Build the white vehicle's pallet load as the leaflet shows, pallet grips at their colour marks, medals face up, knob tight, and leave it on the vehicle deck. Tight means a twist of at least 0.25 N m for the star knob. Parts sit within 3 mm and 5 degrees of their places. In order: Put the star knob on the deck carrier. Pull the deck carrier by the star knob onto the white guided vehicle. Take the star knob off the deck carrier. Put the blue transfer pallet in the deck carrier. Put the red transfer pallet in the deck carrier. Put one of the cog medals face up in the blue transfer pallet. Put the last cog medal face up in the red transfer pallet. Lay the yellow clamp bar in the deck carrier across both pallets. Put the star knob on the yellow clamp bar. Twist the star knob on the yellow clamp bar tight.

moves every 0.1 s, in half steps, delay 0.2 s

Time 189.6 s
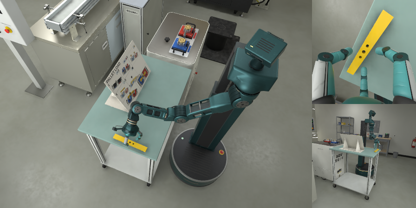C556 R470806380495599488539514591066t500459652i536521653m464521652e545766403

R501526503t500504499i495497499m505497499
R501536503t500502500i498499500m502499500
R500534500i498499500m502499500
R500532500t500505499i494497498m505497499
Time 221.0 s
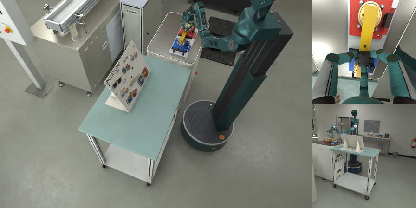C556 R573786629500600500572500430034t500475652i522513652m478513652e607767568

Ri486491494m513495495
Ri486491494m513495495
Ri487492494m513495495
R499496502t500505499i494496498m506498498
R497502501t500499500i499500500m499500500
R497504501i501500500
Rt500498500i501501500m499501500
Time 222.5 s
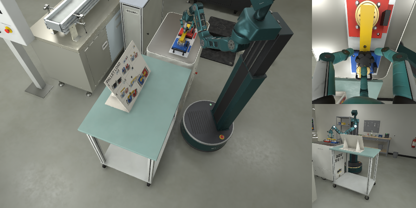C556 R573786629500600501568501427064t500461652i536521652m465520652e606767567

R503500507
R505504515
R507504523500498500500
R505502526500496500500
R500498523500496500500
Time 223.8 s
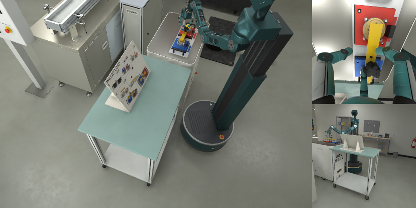C556 R570787640500600500570500428069t500459652i536521652m460523653e605759573

R544500519m504498499
R553502501
R550504479m496502501
R536506463m494503502
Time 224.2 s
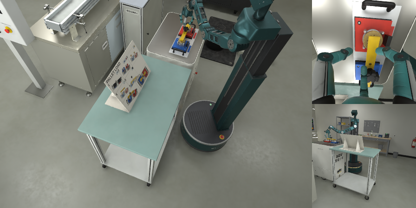C556 R573787646500600501569501428062t500459652i536521652m469518651e608755576

R518506455m492504502
R497508454498496499500m491505502
R481508458498494499500m491505501
R468508467498492499500m490506501
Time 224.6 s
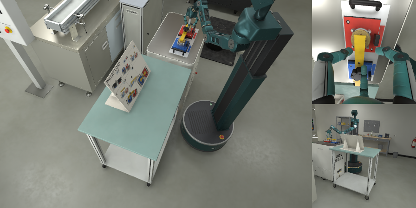C556 R582786642499600501569501428061t500459652i536521652m470517651e612761574

R459506478500492500500m489506502
R452504487500492500500m488507502
R451506496502494501500
R465506505500496500500
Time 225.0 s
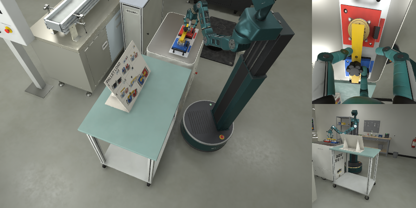C556 R581787636500600500572500431063t500459652i536521652m468519651e610765571

R479502508502496501500m505497500
R482498510502494501500m506497500
R481498517500492500500m507496500
R477498526500492500500m507496499
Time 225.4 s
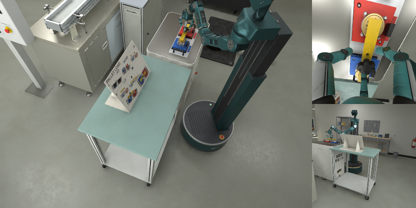C556 R572787635500600500576500435072t500459652i536521652m456525653e607763571

R482500538500494500500m508495499
R496500542502494501500m510494498
R515498541502492501500m510494498
R535498530502492501500
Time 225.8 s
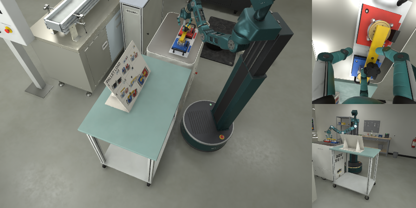C556 R568787640500600500579500439070t500459652i536521652m459524653e605757574

R547500514500492500500
R551504493498492499500m498501501
R543508474500490500500m495503502
R527508463500490500500m493504502
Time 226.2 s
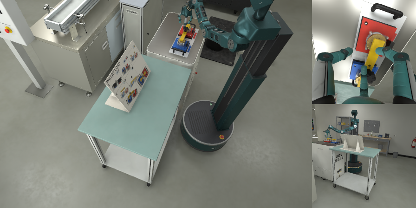C556 R573787647500600501582501443060t500459652i536521652m472516651e608752578

R510510455498492499500m492505502
R493510456498492499500m491505502
R480510460500492500500m490506502
R466508468500492500500m489506502
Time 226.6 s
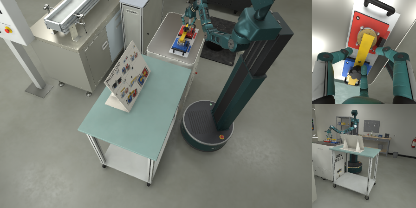C556 R579786642499600501585501447061t500459652i536521652m471517651e612758576

R458506473500492500500m488507502
R456506481m489506501
R469508493500500500500m498501500
R490506501m503498500
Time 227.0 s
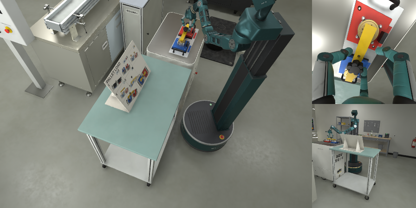C556 R577787636500600500588501453070t500459652i536521652m459524653e610762573

R505500503m506497500
Rm507496499
R506498501m509495499
Rm510494499
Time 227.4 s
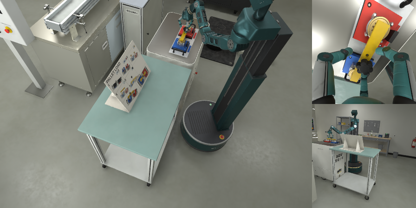C556 R572788635500600500589500454073t500459652i536521652m455526653e609762572

Rm511493499
R496498502500498500500m513493498
R487498502500496500500m514492498
R479498504500494500500m515492497
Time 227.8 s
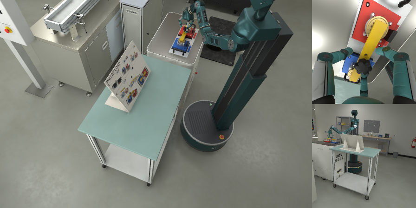C556 R573788635500600500589500454072t500459652i536521652m457525653e609762572

R470498508500492500500m515491497
R469498517500492500500m515492497
R470498524502492501500m514492497
R479496536502492501500m514492497
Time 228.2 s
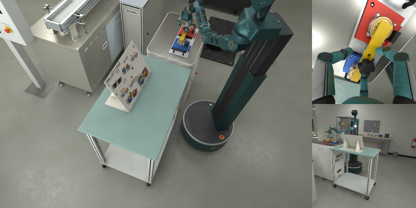C556 R570788635500600500590500457069t500459652i536521652m461523653e607760573

R489496542500492500500
R508496545500492500500
R526500539500492500500m503499499
R539502525502492501500m496502501
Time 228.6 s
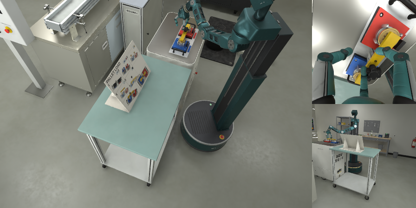C556 R565788641500600500592500462061t500459652i536521652m470517651e605752577

R546502509502492501500m492504502
R544504489500492500500m490506502
R536504470500490500500m489506502
R520506458500490500500m488507502
